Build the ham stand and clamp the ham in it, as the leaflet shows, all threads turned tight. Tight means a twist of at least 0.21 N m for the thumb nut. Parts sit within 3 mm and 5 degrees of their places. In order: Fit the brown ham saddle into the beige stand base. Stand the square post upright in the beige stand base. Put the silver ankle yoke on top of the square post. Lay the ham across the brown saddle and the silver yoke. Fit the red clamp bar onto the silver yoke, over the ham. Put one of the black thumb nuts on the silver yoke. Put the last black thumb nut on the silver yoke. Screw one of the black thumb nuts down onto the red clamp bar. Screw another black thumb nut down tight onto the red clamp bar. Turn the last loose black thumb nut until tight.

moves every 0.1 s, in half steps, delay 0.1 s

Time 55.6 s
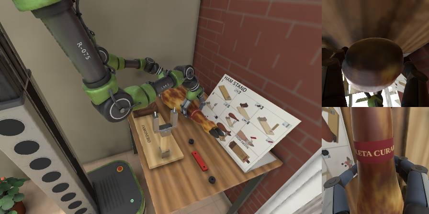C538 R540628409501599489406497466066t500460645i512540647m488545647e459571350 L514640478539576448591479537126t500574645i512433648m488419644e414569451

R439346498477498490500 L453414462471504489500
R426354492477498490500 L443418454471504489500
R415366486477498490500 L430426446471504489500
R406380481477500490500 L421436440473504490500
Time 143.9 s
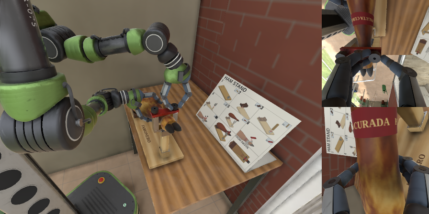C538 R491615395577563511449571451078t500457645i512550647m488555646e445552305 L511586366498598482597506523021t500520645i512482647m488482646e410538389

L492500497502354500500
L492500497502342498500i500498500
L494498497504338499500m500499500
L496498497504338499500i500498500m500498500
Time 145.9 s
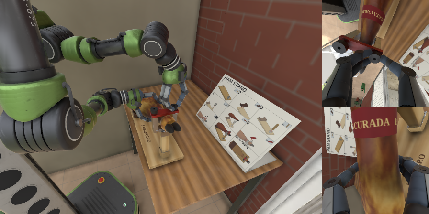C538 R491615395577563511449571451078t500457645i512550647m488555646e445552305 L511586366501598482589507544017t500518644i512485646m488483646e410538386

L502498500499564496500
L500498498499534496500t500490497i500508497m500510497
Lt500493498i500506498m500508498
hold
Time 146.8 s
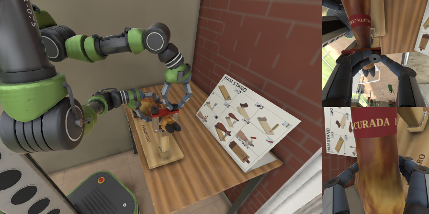C538 R491615395577563511449571451078t500457645i512550647m488555646e445552305 L512586366497598482599505509019t500519645i512484646m488483646e411538389

L492500499500414502500t500502500i500498500m500498500
L490500498500378502500t500503500i500497500m500497500
L492500499502354500500t500504500i500496500m500496500
L494500497502342498500t500505500i500493500m500496500
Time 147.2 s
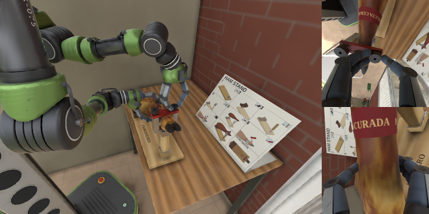C538 R491615395577563511449571451078t500457645i512550647m488555646e445552305 L511586366503598482585507553024t500522645i512481646m488480647e410538387

L496500497504338499500t500503500i500495500
L496498497504336499500t500501500
L494498497504336501500
L495498495504342501500t500496500i500504500m500505500
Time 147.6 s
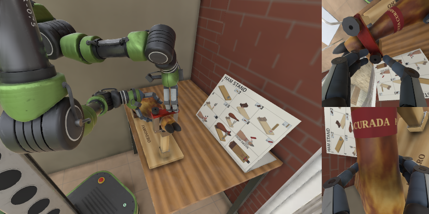C538 R491615395577563511449571451078t500457645i512550647m488555646e445552305 L511586366516598491513507599032t500526645i512476646m488477647e415533380

L494496497504364501500t500495500m500506500
L494496499504398501500i500504500m500506500
R494490497 L494496501504456501500t500495500i500504500
L496498501502514500500t500493498i500505499m500506498
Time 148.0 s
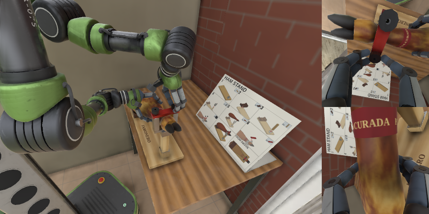C538 R491615395577563511449571451078t500457645i512550647m488555646e445552305 L511586366517598505446506584023t500521645i512480646m488482647e428519375

L496500501500574500500t500485494i500511496m500513495
L498500502498618500500t500485494i500511496m500513495
L497500504500646500500i500511496
L497498506500658498500i500512496m500512496
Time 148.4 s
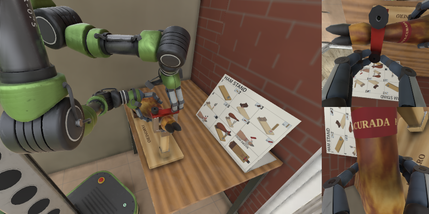C538 R491615395577563511449571451078t500457645i512550647m488555646e445552305 L511586366517598497481506598018t500518644i512482646m488484646e424523376

L497498506503662496500t500486495i500513496m500513496
L497498504503662496500t500484494i500514495m500514495
L500498502501662496500
L502498500501658496500t500485494i500513496
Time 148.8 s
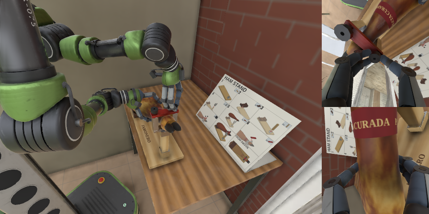C538 R491615395577563511449571451078t500457645i512550647m488555646e445552305 L511586366509598484563507578018t500518644i512482646m488484646e412535383

L502498500501636496500t500486495i500512496m500513495
L504498499499606496500
L502498498499566496500t500487495m500512496
Li500511496
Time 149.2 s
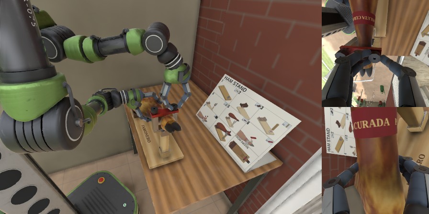C538 R491615395577563511449571451078t500457645i512550647m488555646e445552305 L511586366497598482598506518018t500518644i512482646m488484646e411538388

Lt500488496m500511496
hold
hold
Lt500489496i500510496m500510496
Lt500491497i500508497m500508497
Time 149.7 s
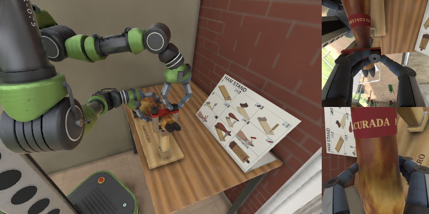C538 R491615395577563511449571451078t500457645i512550647m488555646e445552305 L512586366496598482599505508018t500518645i512482646m488484647e411538389

Lt500497499i500503499m500503499
Lt500501500i500499500m500499500
Lt500502500i500498500m500498500
L496496499t500503500i500497500m500497500
L494490499t500504500i500496500m500496500
L492484499502494500500t500508500i500493500m500490500
L487474496504480503500i500494500
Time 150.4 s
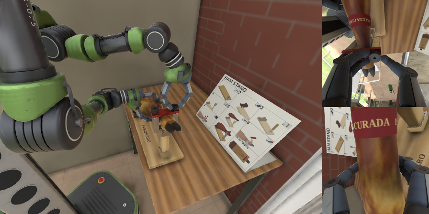C538 R491615395577563511449571451078t500457645i512550647m488555646e445552305 L512585366496598482600505508026t500522645i512479646m488480647e411538389

L477466490506460503500
L462466486509430506500i500498500
L448472481513402506500
L437482478517382509500
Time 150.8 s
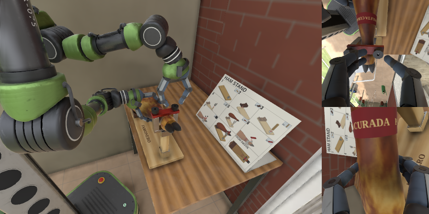C538 R491615395577563511449571451078t500457645i512550647m488555646e445552305 L509581365498599484596507526039t500529645i512473646m488472647e410538387

L433492477519370509500
L435506477519368509500
L438518480519374507500
L450532484517396507500
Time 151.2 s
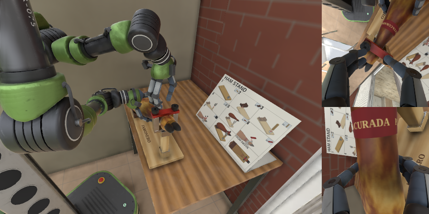C538 R491615395577563511449571451078t500457645i512550647m488555646e445552305 L499579363501600492560506580040t500529645i512472646m488472647e408538381

R496492497499500504500 L463538490513424506500t500497500i500504500m500505499
L477534494508454503500t500489500i500511500m500512499
L487526496t500495499i500504499m500505499
L492516497t500499500i500502500m500502500
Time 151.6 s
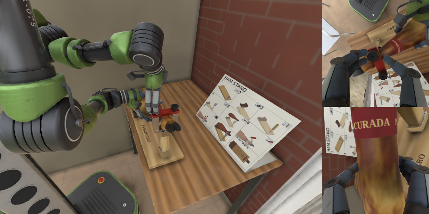C538 R491615395577563511449570451078t500457645i512550647m488555646e445552304 L493584361500600499516501599032t500525645i512476647m488476646e410535377

Lt500497500i500504500m500497500
Lt500497501i500504501
L496502497500502500500i500504500
L496500497500514500500t500497499i500503499m500503499
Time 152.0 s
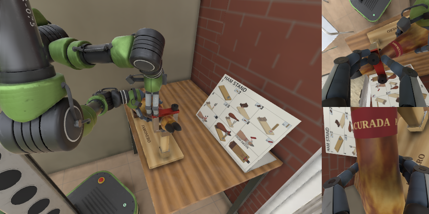C538 R491615395576564511449570451078t500457645i512550647m488555646e445552304 L493586361500600500512500599025t500521645i512481647m488477646e411535376

L496500497500534500500t500488495i500510496m500512497
L498500498500572500500t500479490i500517493m500519494
L499500496500610500500t500484493i500514495m500514496
L499500496500638500500t500486494i500511496
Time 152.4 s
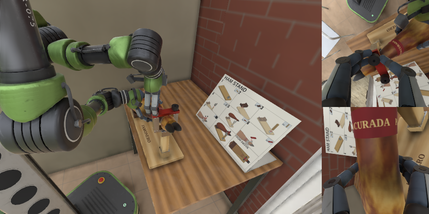C538 R492615395576564511449570451078t500457645i512550647m488555646e445552304 L493586361500600500527501596016t500516644i512485645m488481645e409537377

L499500494500650498500t500487495i500509497
L499498494501654496500t500485494i500510496
L499498494501650496500t500483493i500512496m500515495
L501498496501624496500t500482492i500513495m500516494
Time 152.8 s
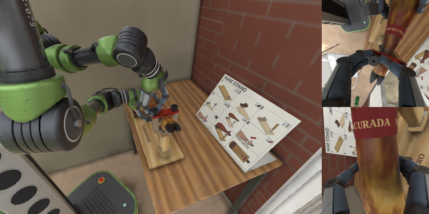C538 R491615395576564511449570451078t500457645i512550647m488556646e445552304 L493586360498600500586502550016t500516643i512486645m488480646e399544382

L500498498501586496500t500486494i500510496m500513495
L500498498499530496500t500495499i500503499m500505499
L498498498498478498500t500501500i500499500m500499500
L496498499500422500500t500502500i500498500m500498500
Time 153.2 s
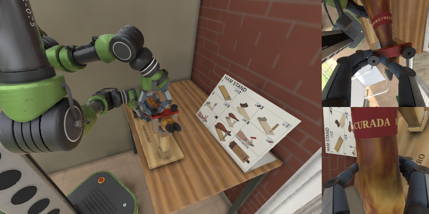C538 R492615395576564511449570451078t500457645i512550647m488555646e445552304 L493586359499600500600501498016t500516644i512486645m488480646e395546386

L494500499500382500500t500503500i500497500m500497500
L496500499502354500500i500497500m500498500
L498500500502342498500
L498500500504338499500m500501500
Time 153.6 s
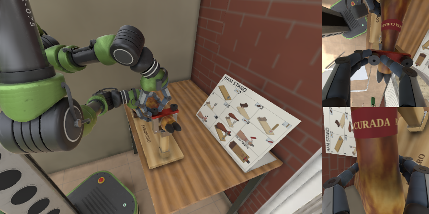C538 R491615395576563511449570451078t500457645i512550647m488555646e445552304 L493586359499600499588502547023t500520644i512483646m488477646e399544382

L498498502504340499500t500499501i500497501m500503500
L496498501504364499500t500503501i500498501
L496496501504398501500m500504501
L496498501504456501500m500504501
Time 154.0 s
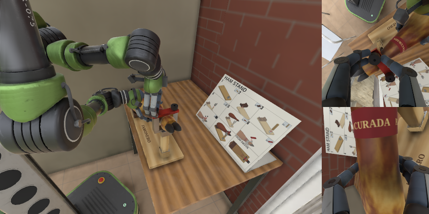C538 R491615395576564511449570451078t500457645i512550647m488555646e445552304 L493586359500600499523501597024t500521645i512481646m488479646e410536376

L496498499502514500500t500500501m500499500
L498500498500574500500t500490497i500508498m500506498
L498502498500618500500t500480492i500516494m500514494
L496500499500646500500t500475488i500521492m500519492
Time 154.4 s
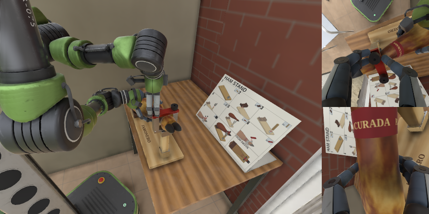C538 R492615395576564511449570451078t500457645i512550647m488555646e445552304 L493586360500600500515500599022t500521645i512481646m488481646e411535376

L496500499500658498500t500478490i500518493
L496498499500662498500t500479491
L498498498501658496500t500480491
L500496498499634494500
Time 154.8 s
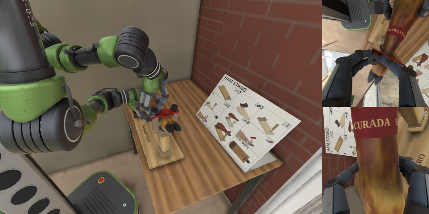C538 R491615395576564511449570451078t500457645i512550647m488555646e445552304 L493586359498600500582502557016t500517643i512484645m488483645e400543381

L500496498499600494500t500485494i500513495m500513495
L500496498499542496500t500495499i500504499m500504499
L498498500500486498500t500501500i500499500m500499500
L496500499500426500500t500502500i500498500m500498500
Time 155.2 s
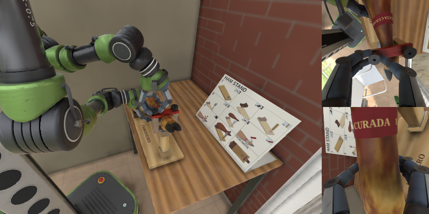C538 R491615395576564511449570451078t500457645i512550647m488555646e445552304 L493586359500600500600500500017t500518644i512484646m488483645e395546386

L494500499500384500500t500502500i500497500m500497500
L496500499500356500500
L498500500502342498500t500501499
L498500500504338499500
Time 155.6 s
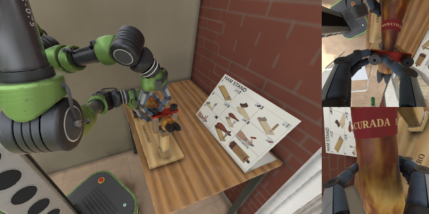C538 R491615395576563511449570451078t500457645i512550647m488555646e445552304 L493586359499600499588502547023t500521644i512481646m488480646e399544382

L498498500504340499500t500499502i500503501m500503501
L498496500504364499500t500499502
L498496502504400499500t500498501m500504500
L496498501502456500500t500497499i500503499
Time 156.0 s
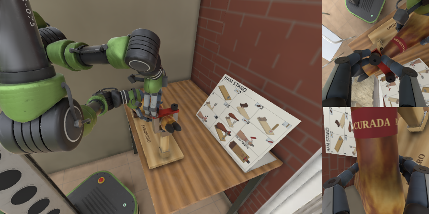C538 R491615395576564511449570451078t500457645i512550647m488555646e445552304 L493586359500600499522501597023t500521645i512482647m488481647e410536376

L496500501502514500500t500488495i500509496m500509496
L496500497500574500500t500486495i500511496m500511496
L496500497500618500500t500489496i500509497m500510497
L496500497500646500500t500489496i500510497m500510497
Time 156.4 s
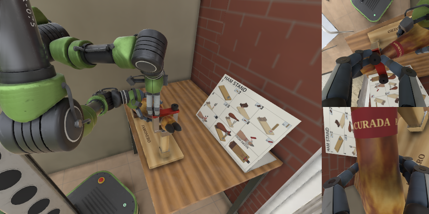C538 R492615395576564511449570451078t500457645i512550647m488555646e445552304 L493586360500600500515500599017t500518644i512484646m488483646e411535376

L498498500500656498500t500488496m500511497
R494492497 L498498500500660498500t500487495i500511496m500512496
L498498500501658496500t500486494i500512495
L498498498499634496500t500486495i500512496
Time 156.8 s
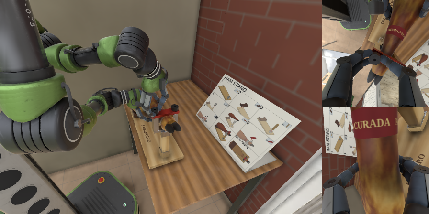C538 R491615395576564511449570451078t500457645i512550647m488555646e445552304 L493586359498600500582502557017t500518644i512485646m488483646e400543381

L500498498499604496500t500487495i500511496
L500496498499564496500t500488496
Li500510496m500511496
hold
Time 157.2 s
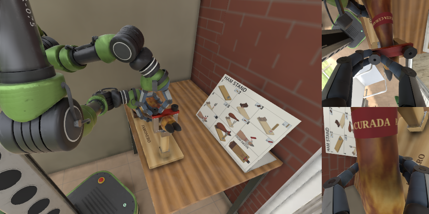C538 R491615395576564511449570451078t500457645i512550647m488555646e445552304 L493586359499600500600501498017t500518644i512485646m488483646e395546386

Lt500488496i500509497
Lt500489496m500510497
hold
L496500497500498500500t500492498i500506498m500507498
L496500499500480500500t500497499i500502499m500502499
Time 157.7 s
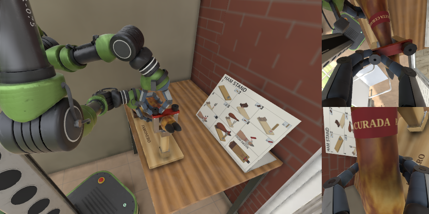C538 R491615395576564511449570451078t500457645i512550647m488555646e445552304 L494586359500600500600500492017t500518645i512485646m488483646e395546386

L494500499500454500500t500501500i500499500m500499500
L494500499502414500500t500502500i500498500m500498500
L494500499502378500500t500503500i500497500m500497500
L496500499502354500500t500504500i500496500m500496500
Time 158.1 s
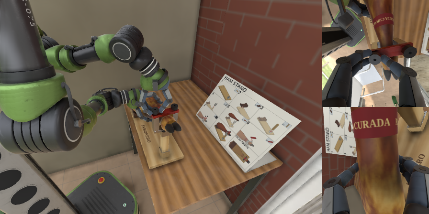C538 R491615395576564511449570451078t500457645i512550647m488555646e445552304 L493586360499600500599501512021t500521645i512484646m488481647e396546385

L498500500502342498500i500496500
L498500500502338498500
L498498500504342499500t500496500i500503500m500505500
L498498500504366499500
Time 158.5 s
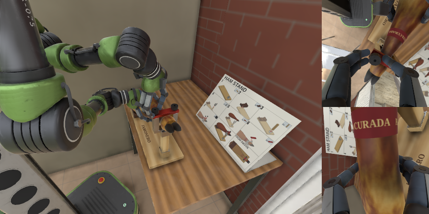C538 R491615395576563511449570451078t500457645i512550647m488555646e445552304 L493586360499600499559502580029t500524645i512480646m488478647e404540379

L498498500504400499500
L496498501502456498500t500501500i500499500m500501499
L496500499500512500500t500492497i500505498m500507497
L496500499500574500500t500486494i500511496m500512495
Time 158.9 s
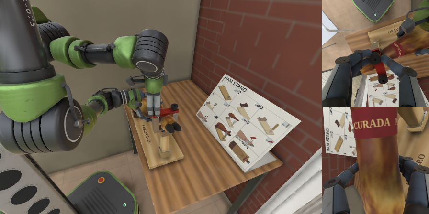C538 R492615395576564511449570451078t500457645i512550647m488555646e445552304 L493586360500600500503500600022t500521645i512483646m488481647e413533375

L498500498500618500500t500491497i500507498m500508498
L496500497500646500500t500490497i500508497m500509497
L496498497500658498500t500488496i500510497m500511497
L496498499500662498500t500486495i500511496m500513496
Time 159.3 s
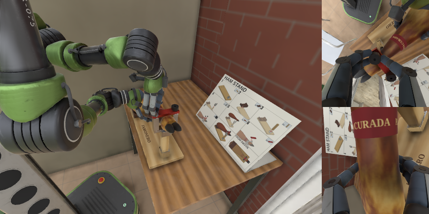C538 R491615395576564511449570451078t500457645i512550647m488555646e445552304 L493586359499600499550501586018t500519644i512484646m488483646e406539378

L498498500501658496500t500485494i500513495m500514495
L500498500501634494500t500483493m500515494
L500498498499600494500t500487495i500510496m500511496
L500498498499542496500t500496499i500503499m500504499
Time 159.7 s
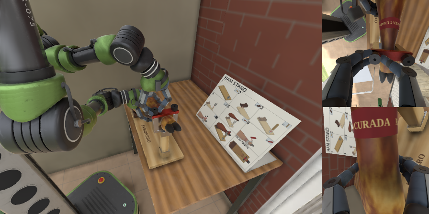C538 R491615395576564511449570451078t500457645i512550647m488555646e445552304 L493586359498600500598502520017t500518644i512485646m488484646e397545384

L498498498498486498500t500501500i500499500m500499500
L496498499500426500500t500502500i500498500m500498500
L496500499500384500500t500503500i500497500m500497500
L496500499502356500500t500503500i500496500m500497500
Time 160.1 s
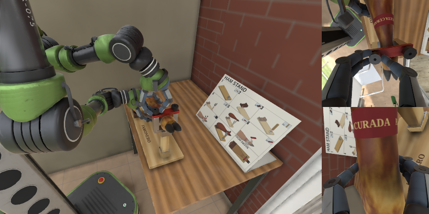C538 R491615395576564511449570451078t500457645i512550647m488555646e445552304 L493586359499600500599501513021t500520644i512483646m488482647e396546385

L498500500502342498500
L498498500502338498500
L498498500504342499500t500498501i500503501m500504500
L498498502504364499500t500497501m500504500
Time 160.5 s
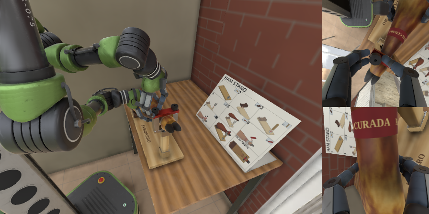C538 R491615395576563511449570451078t500457645i512550647m488555646e445552304 L493586359499600499560502580027t500523644i512480646m488479647e404540379

L496498501504398501500t500497501
L496498501502456500500i500501500m500501500
L496500499502514500500t500492497i500507498m500508498
L498500498500574500500t500484493i500513495m500514495
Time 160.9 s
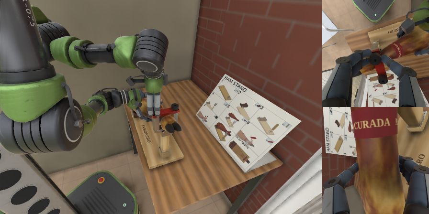C538 R492615395576564511449570451078t500457645i512550647m488555646e445552304 L493586360500600500502500600022t500521646i512483647m488481647e413533375

L496500497500618500500t500486494i500511496
L496500497500646500500t500489496i500508497
L498498500500658498500t500492497i500506498m500511496
L498498500501660496500t500491497m500512496
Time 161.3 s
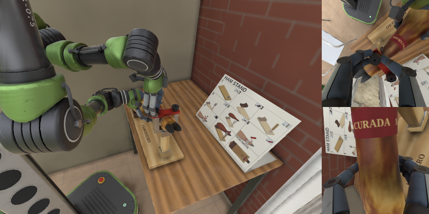C538 R491615395576564511449570451078t500457645i512550647m488555646e445552304 L493586359498600499550501586017t500518644i512486646m488482647e406539378

L498498500501658496500t500489497i500507498
L498498498501634496500t500488496i500508497m500513495
L500498498499600496500t500491497i500506498m500510497
L500498498499542496500t500497499i500502499m500503499
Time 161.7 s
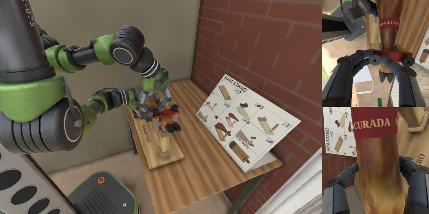C538 R491615395576564511449570451078t500457645i512550647m488555646e445552304 L493586359498600500598502520017t500519645i512486646m488483647e397545384

L498498500500486498500t500501500i500499500m500499500
L496498499500428500500t500502500i500498500m500498500
L494500501500384500500t500503500i500496500m500497500
L496500499500356500500t500504500i500496500m500496500
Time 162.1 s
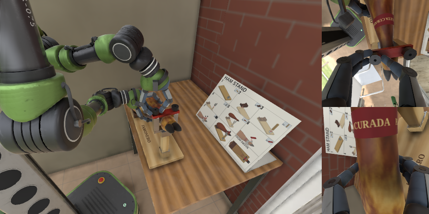C538 R491615395576564511449570451078t500457645i512550647m488555646e445552304 L493586359499600500599501513021t500521645i512485646m488481647e396546385

L498500500502342498500i500496500
L498498500504338499500i500498500
L498498500504340499500t500497501i500502501m500506500
R494492497 L498498502504364499500
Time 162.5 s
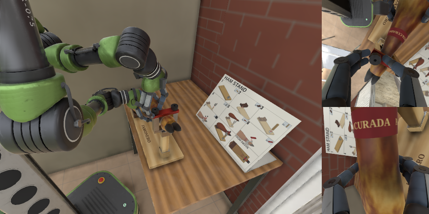C538 R491615395576563511449570451078t500457645i512550647m488555646e445552304 L493586359499600498560502580029t500525645i512481646m488477647e404540379

L498498502504398499500t500496500
L496498501504456501500t500499499i500501499m500502499
L496500499502514500500t500493498i500505498m500506498
L496500497500574500500t500488496i500509497m500510496
